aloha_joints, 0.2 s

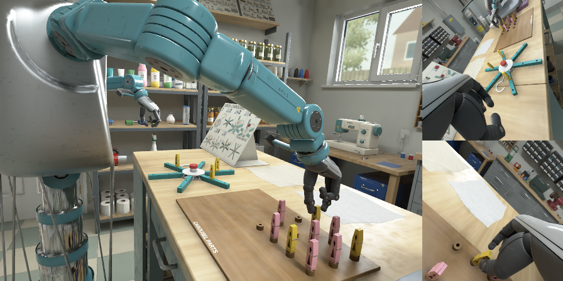R joints 43 81 -65 77 77 -31 17, 441 -596 71, -3 1 -100, 97 -26 -3, 12, tips 15 28 124, 15 67 125, 6 44 74. L joints 52 60 -61 126 70 -58 0, 377 164 153, 0 0 -100, -50 87 0, 6, tips 17 -31 107, 18 -62 108, 6 -44 74. Torso joints 434. Base. Camera -95 -855 316, 62 76 -19, 78 -62 5
[0.907, 1.047, -1.061, 2.202, 1.228, -1.021, 0.002, 0.07, 0.017, -0.031, 0.107, 0.018, -0.062, 0.108, 0.006, -0.044, 0.074, 0.754, 1.413, -1.130, 1.346, 1.352, -0.541, 0.300, 0.13, 0.015, 0.028, 0.124, 0.015, 0.067, 0.125, 0.006, 0.044, 0.074, 0.434, 0.000, 0.000, 0.000]

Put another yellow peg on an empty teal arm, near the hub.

[0.906, 1.048, -1.061, 2.203, 1.228, -1.021, 0.002, 0.07, 0.017, -0.031, 0.107, 0.018, -0.062, 0.108, 0.006, -0.044, 0.074, 0.753, 1.413, -1.129, 1.343, 1.364, -0.539, 0.284, 0.06, 0.015, 0.032, 0.124, 0.015, 0.062, 0.125, 0.006, 0.044, 0.073, 0.434, 0.000, 0.000, 0.000]
